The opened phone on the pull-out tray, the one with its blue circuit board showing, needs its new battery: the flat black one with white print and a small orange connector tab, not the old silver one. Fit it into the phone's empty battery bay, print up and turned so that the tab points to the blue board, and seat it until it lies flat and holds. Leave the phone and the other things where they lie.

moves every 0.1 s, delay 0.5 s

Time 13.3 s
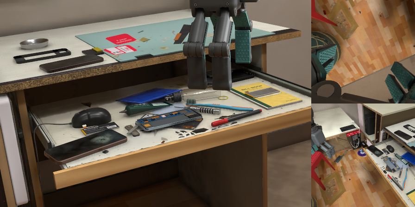C519 R518545402500600500537500593112e504400321

hold
R498500504500501500500
R495500511500502500500
R491500521500504500500
R487500529500506500500
R483501537500508500500e480516523
R480502543500509500500e477520527
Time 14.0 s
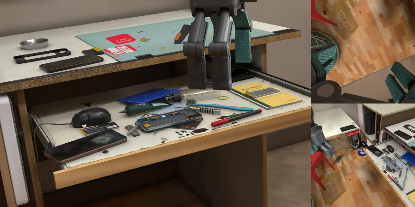C519 R517545404500600500538500592112e504400322

R479503546500510500500e479521529
R479503547501510500500e481521529
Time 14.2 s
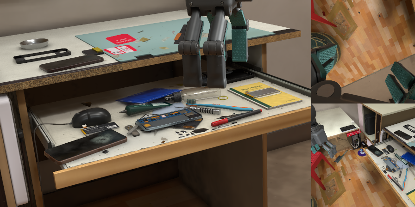C519 R516545407500600500540500592112e502401325

R479503546501510501500e482522529
R479504546501510501500
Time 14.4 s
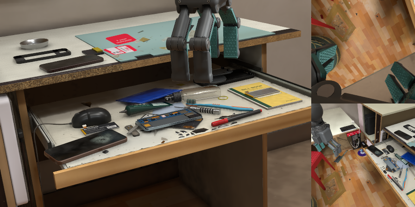C519 R512545415501600500546500589112e498405330

R480505546501509500500
R479506546501509500500
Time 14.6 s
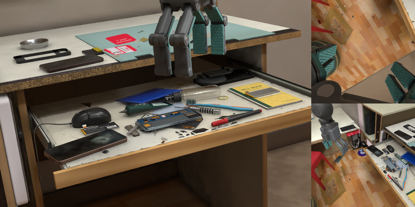C519 R507546426501600499552500585112e493410336

R479507546501510501500e486529530
R479508546501510501500
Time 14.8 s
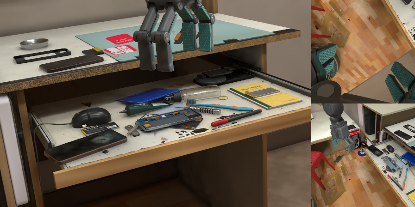C519 R503547436501600499559500581112e488415343

R479509546501510500500
R480509546501510500500
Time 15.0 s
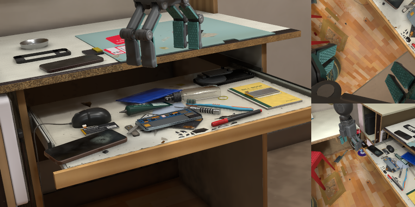C519 R498548446501600499564500576112e485420350

R480511545501510501500e494533532
R480514544501510501500e495535532
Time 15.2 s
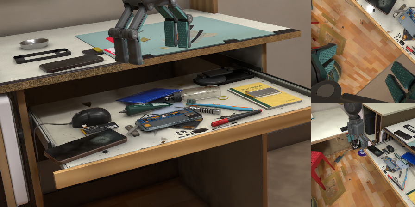C519 R494550457501600499570500571112e482427356

R481516542501509501500e497536531
R483516539501508501500e499535529
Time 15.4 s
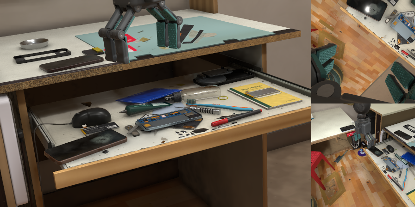C519 R489552467501600499575500566112e479434363

R485516534501508501500
R487516529501507501500
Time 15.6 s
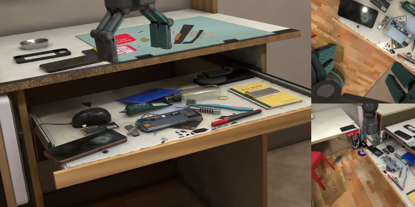C519 R484554477501600499580500560112e478442371

R489516524501506501500
R491515519501505500500
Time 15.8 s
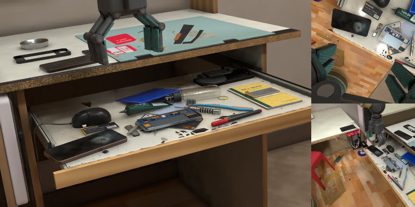C519 R480558487501600499584500554112e477450378

R493513515501504500500
R494511511501503501500
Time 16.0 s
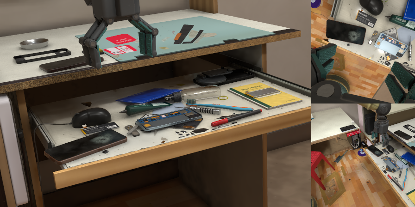C519 R477562495501600499587500548112e477458384

R496509507501503501500
R498506505
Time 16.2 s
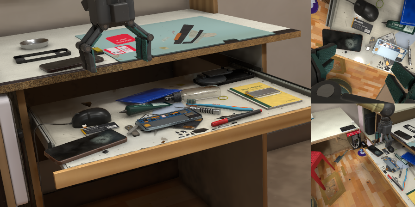C519 R474566500500600499590500544112e478464389

R499503502
R500500500
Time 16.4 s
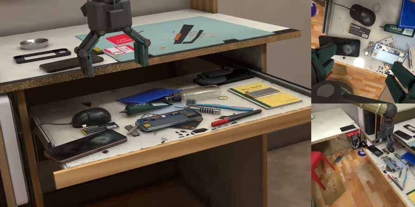C519 R473569504501600499591499541112e478469392

hold
hold
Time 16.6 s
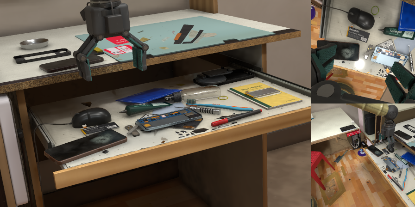C519 R472571506500600500592500539112e479471393

R500499500500501500500
hold
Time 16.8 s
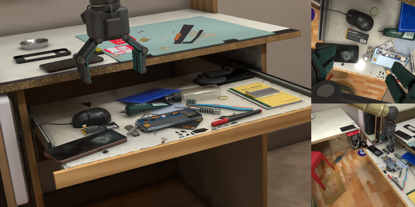C519 R471572507500600500592500539112e479472394

R499500500500500500497
R497503501
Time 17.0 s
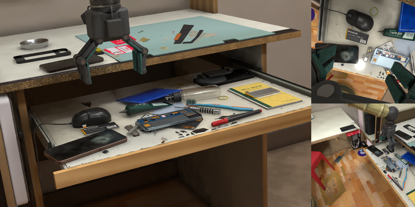C519 R471572507500600500592500539112e479472394

R494508503500500500493e497511501
R489515505
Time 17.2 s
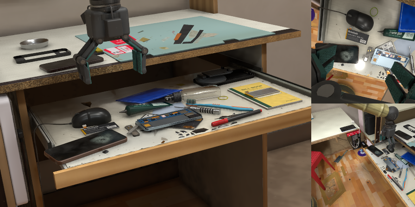C519 R471572507500600500592500538112e479472394

R486521507500499500494
R484525509
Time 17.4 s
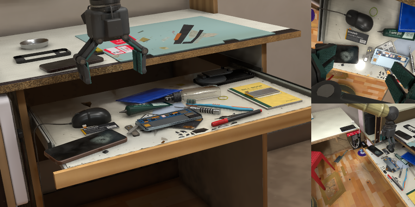C519 R471572507500600500592500538110e479473394

R484527509501500500495
R485528508
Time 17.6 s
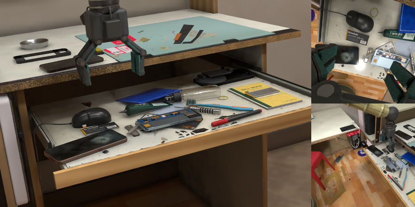C519 R470574508500600500592500538103e478475395

R488527506
R494524504500499501500e501524506
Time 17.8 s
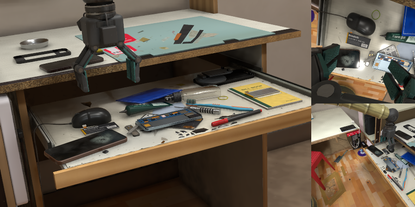C519 R467579509500600500592500539097e478480397

R497521501
R499515500
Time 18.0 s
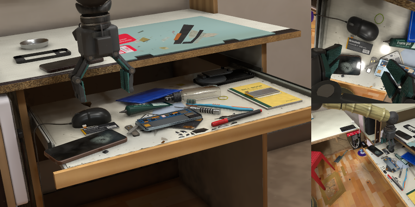C519 R462587512501600500592499539091e478486399

R500508499
R500502499
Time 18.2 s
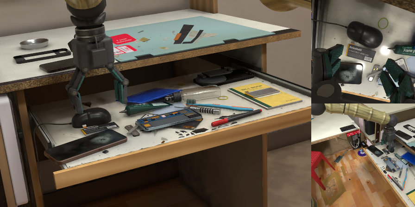C519 R460591513501600500592499539091e479493401

hold
hold
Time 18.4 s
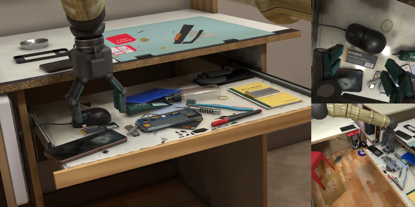C519 R460597514500600500592500540091e479497402

hold
hold
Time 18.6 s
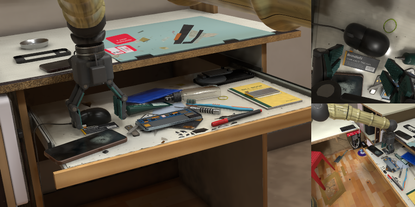C519 R460599514500600500592500540091e479499403

hold
R500498499
hold
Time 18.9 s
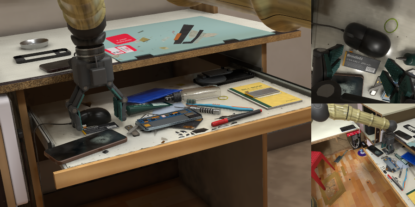C519 R460599514500600500592500540091e479499403

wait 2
R500501500
R500503500
R500506499499500500500
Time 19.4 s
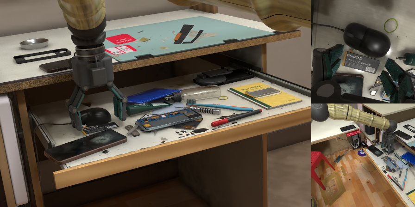C519 R460599514500600500592500540091e479498403

R500507499
R501507500
R500505500
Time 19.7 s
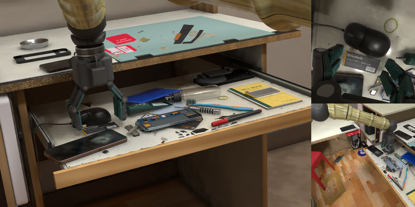C519 R460599514500600500592500540091e479499403

hold
R499501499500500501484
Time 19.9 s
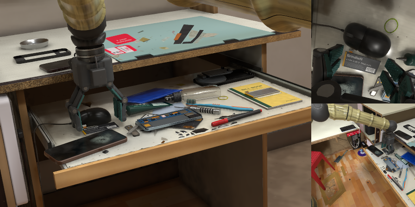C519 R460600514500600500592500540091e479500403

hold
hold
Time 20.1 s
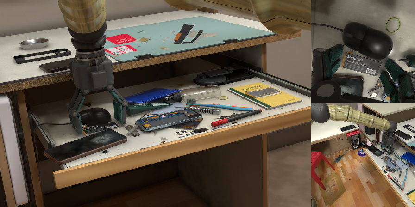C519 R460602514500600499592500540091e480501404

hold
R498504499
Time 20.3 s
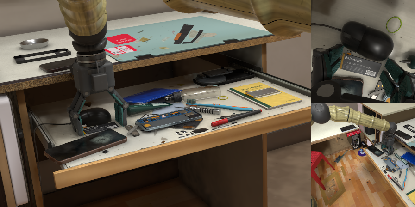C519 R460602514500600499592500540092e480501404

R498504499499500501493
R498504499499500501504
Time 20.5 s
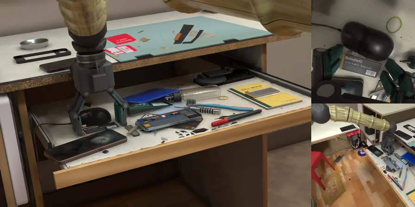C519 R460602514500600500592500539089e480501403

hold
hold
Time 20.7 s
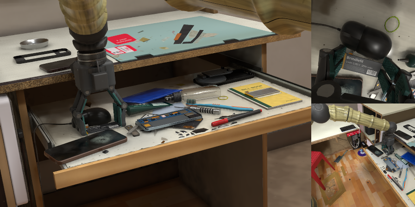C519 R460602514500600500592500539081e480501403

hold
hold
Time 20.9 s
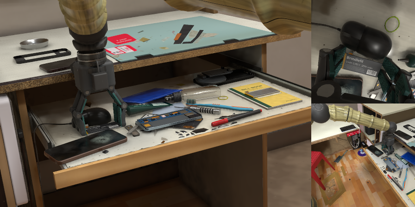C519 R460602514500600500592500539081e480501403

R498500499
R499495499
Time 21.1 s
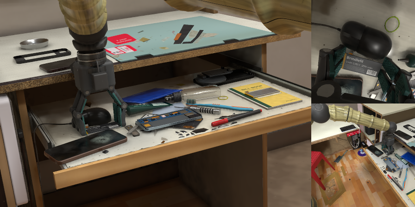C519 R460602514500600500592500539082e480501403

R500488499
R500482499
R499482499
R500486499
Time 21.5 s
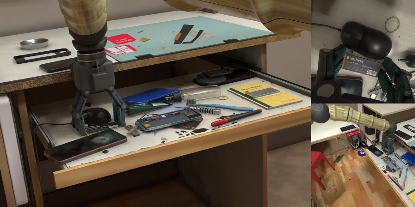C519 R460602514500600500592500539082e479500403

R501492500
hold
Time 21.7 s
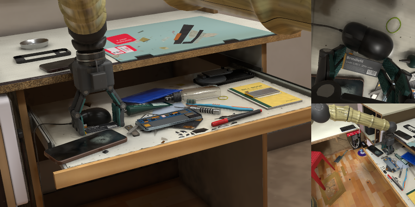C519 R460601514500600499592501539081e480499403

hold
hold
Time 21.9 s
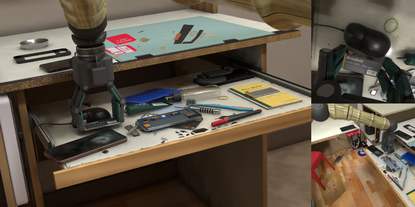C519 R459597514499600499592501539081e480496403

R500499499
hold
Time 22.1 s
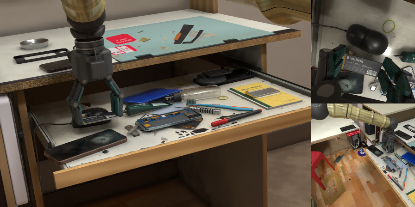C519 R460594514499600499592501539081e480495403

R503499499
R508499499
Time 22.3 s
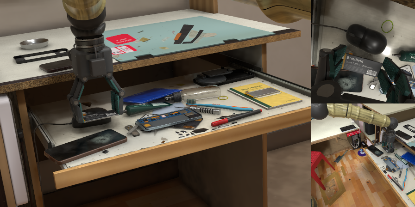C519 R460594514500600499592501539081e480495403

R513499499e499497499
R516498500
R518499499
R520499499
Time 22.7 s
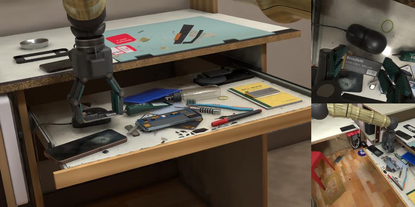C519 R460594514500600499592501539081e480495403

R521499499
R520499500500500499500
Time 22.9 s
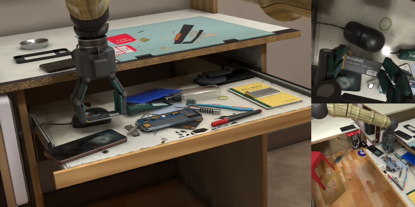C519 R463594514499600499592501539081e480494403

R520499500
R520498499
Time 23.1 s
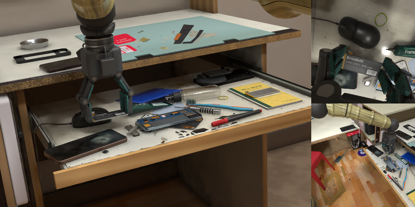C519 R467594514499600499592501539081e481492403

R521498499
R521498499e504495502
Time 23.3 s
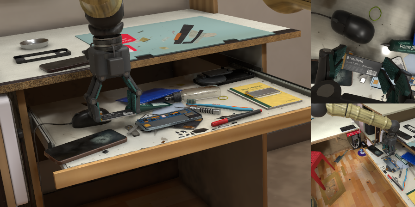C519 R472594513499600499592501539081e482490403

R521499499e504496502
R520500500e505496502
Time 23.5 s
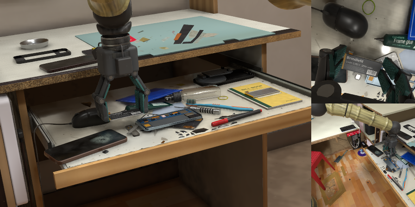C519 R476594514500600499592500539081e483489404

R520500500e506496503
R520501499e507495504
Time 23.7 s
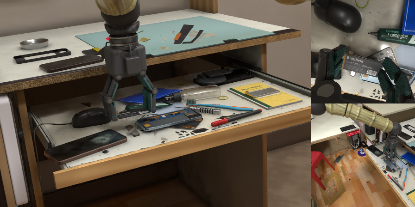C519 R481594514500600499592500539081e484487404

R520502499e507496504
R518502499e506498504
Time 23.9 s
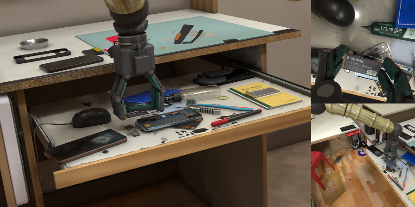C519 R485594513500600499592500539081e485486404

R515503499500501500500e505499503
R512504499e504501504
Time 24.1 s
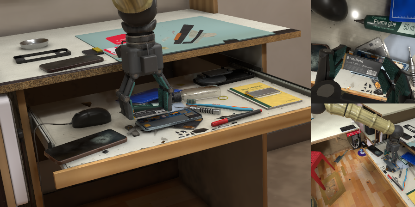C519 R490594514500600499592500539081e486485405

R507502500500500500500e503501503
R503501500e501502501
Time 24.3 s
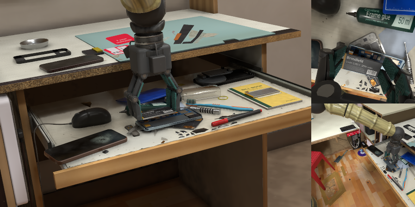C519 R494595513500600499592500539081e488484406

hold
hold
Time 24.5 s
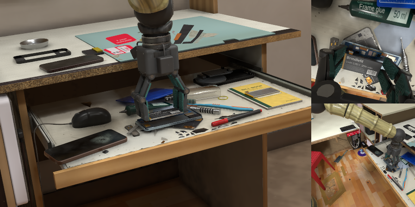C519 R498596513500600499592501539081e489484407

hold
R500500499
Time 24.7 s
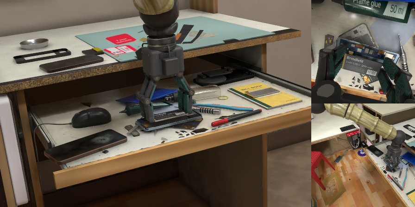C519 R500597513500600499592501539081e490484407

R500502499
R500503500
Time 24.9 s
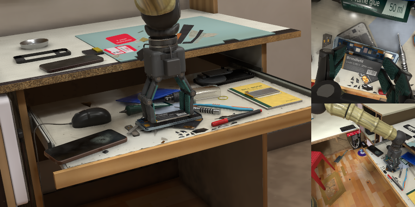C519 R500597514500600499592501539081e490484407

R499502500
R499502499
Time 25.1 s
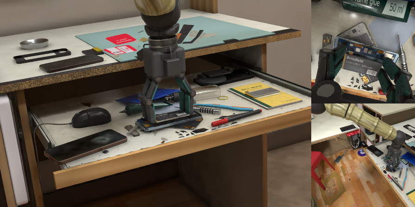C519 R500597514500600499592501539081e490484407

R500501499
hold
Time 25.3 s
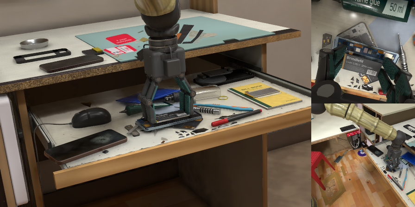C519 R500598513500600499592500539081e490485407

hold
R500500500500500500510
